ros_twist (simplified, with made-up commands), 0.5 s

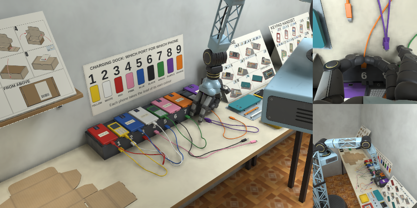R 600 -426 24, 7 3 -100, 29 96 5, 0, tips 0 -12 159, 30 97 175, 0 7 161, -30 95 176. Base. Camera 16 808 822, 52 -71 -48, -83 -55 -8

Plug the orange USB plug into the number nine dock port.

twist: {linear: {x: 0.003, y: 0.000, z: 0.000}, angular: {x: 0.00, y: 0.00, z: 0.00}}
gripper: {position: 0.000}
thumb: {thumb_x: 0.000, thumb_y: -0.001, thumb_z: 0.001}
index: {index_x: 0.000, index_y: 0.009, index_z: -0.005}
middle: {middle_x: 0.000, middle_y: 0.004, middle_z: 0.002}
ring: {ring_x: 0.000, ring_y: 0.012, ring_z: -0.006}
cmd_vel: {linear: {x: 0.000, y: 0.000}, angular: {z: 0.000}}
